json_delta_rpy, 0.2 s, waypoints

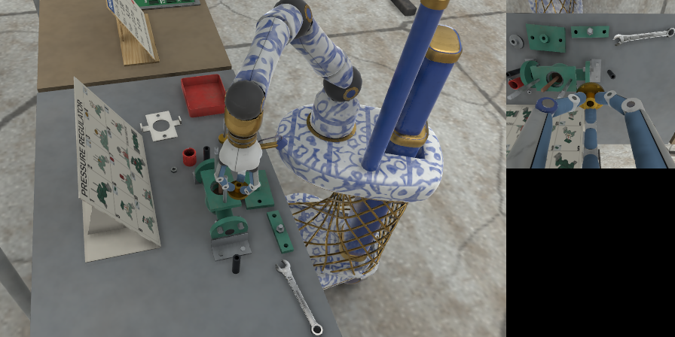R 294 450 254, 0 0 -100, 10 100 0, 17, tips 0 -16 146, 14 8 146, -14 8 147. Base. Camera 221 1095 1063, 4 -65 -76, -99 -14 7

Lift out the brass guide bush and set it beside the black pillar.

{"arm": {"position": {"x": -25.5, "y": 40.2, "z": -24.3}, "rotation": {"roll": 0.4, "pitch": -0.1, "yaw": 0.0}, "grip": 0.01, "thumb": {"thumb_x": 0.0, "thumb_y": 6.7, "thumb_z": -3.0}, "index": {"index_x": -7.7, "index_y": -4.9, "index_z": -3.9}, "middle": {"middle_x": 7.9, "middle_y": -4.9, "middle_z": -4.1}}, "base": {"forward": 0.1, "left": 0.0, "turn_left": 0.0}}
